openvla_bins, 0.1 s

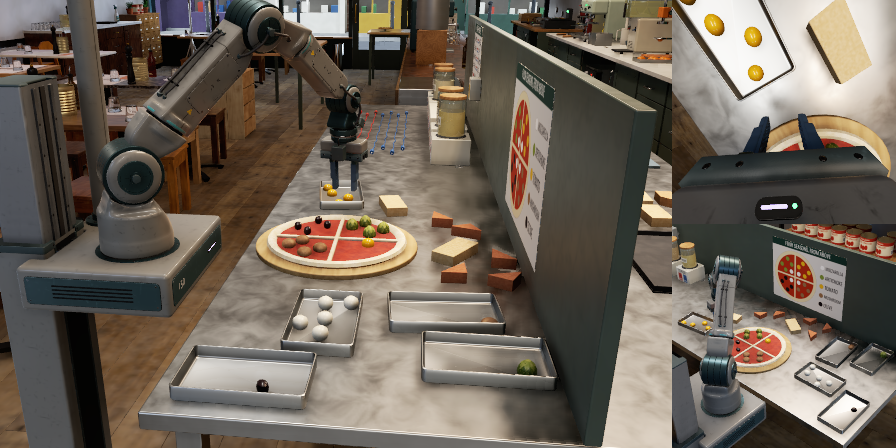R 23 -100 1703, 3 92 39, 92 13 -37, 40. Base. Camera 564, 0 -94 -34

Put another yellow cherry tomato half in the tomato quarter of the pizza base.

125 128 145 125 128 129 93 128 128 128
